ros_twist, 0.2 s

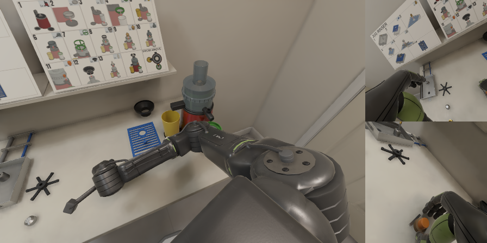R 452 19 26, 7 0 -100, 99 9 7, 40, tips 15 19 124, 21 74 125, 4 74 125, -13 75 122, -27 77 109. L 414 195 423, 0 0 -100, -100 0 0, 96, tips 15 12 123, 21 -106 124, 4 -106 125, -13 -107 122, -28 -104 102. Base. Head -40 46. Camera 85 -50 606, 53 -45 -72, -64 -77 0

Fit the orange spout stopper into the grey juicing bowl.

right_twist: {linear: {x: 0.000, y: 0.000, z: 0.000}, angular: {x: -0.01, y: 0.01, z: 0.00}}
right_gripper: {position: 0.038}
right_thumb: {thumb_x: 0.002, thumb_y: 0.018, thumb_z: 0.000}
right_index: {index_x: 0.000, index_y: -0.018, index_z: -0.001}
right_middle: {middle_x: 0.000, middle_y: -0.020, middle_z: -0.001}
right_ring: {ring_x: 0.000, ring_y: 0.020, ring_z: 0.000}
right_little: {little_x: 0.000, little_y: 0.012, little_z: 0.000}
left_twist: {linear: {x: 0.000, y: 0.000, z: 0.000}, angular: {x: 0.00, y: 0.00, z: 0.00}}
left_gripper: {position: 0.096}
left_thumb: {thumb_x: 0.000, thumb_y: 0.000, thumb_z: 0.000}
left_index: {index_x: 0.000, index_y: 0.000, index_z: 0.000}
left_middle: {middle_x: 0.000, middle_y: 0.000, middle_z: 0.000}
left_ring: {ring_x: 0.000, ring_y: 0.000, ring_z: 0.000}
left_little: {little_x: 0.000, little_y: 0.000, little_z: 0.000}
cmd_vel: {linear: {x: 0.000, y: 0.000}, angular: {z: 0.00}}
head: {pan: 0.00, tilt: 0.00}
